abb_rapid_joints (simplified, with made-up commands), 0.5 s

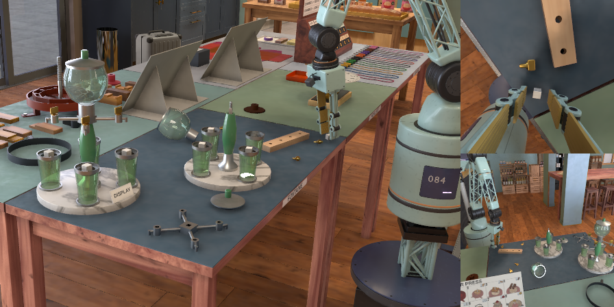R joints 81 25 143 -11 23 -13, 67 -398 36, -10 15 -98, -85 -53 0, 50. Torso joints 18. Camera 2210 -547 738, -93 -9 -36, -11 99 5
MoveAbsJ [81.2,24.6,143.0,-10.9,22.5,-12.8], v10, fine, tool0;
g_MoveTo 49.8;
Set_torso [18.3];

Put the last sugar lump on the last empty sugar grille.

MoveAbsJ [81.2,24.4,143.3,-11.2,21.9,-12.5], v10, fine, tool0;
g_MoveTo 16.3;
